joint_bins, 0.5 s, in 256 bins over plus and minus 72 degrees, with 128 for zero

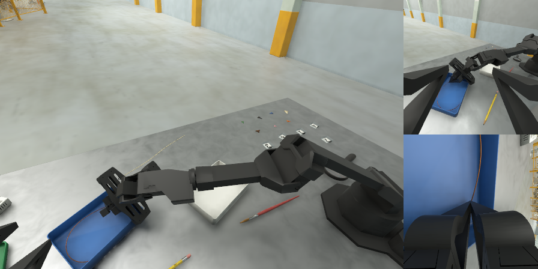R joints 65 63 34 -24 46 134, 416 154 20, 52 43 -74, 65 36 67, 0. L joints 51 -51 158 -9 -6 -166, 242 242 232, 61 -77 -20, -77 -63 8, 66. Camera 28 114 511, 68 -42 -60, -50 -87 5

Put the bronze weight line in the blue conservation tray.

128 128 128 128 127 127 58 128 128 128 128 128 128 255
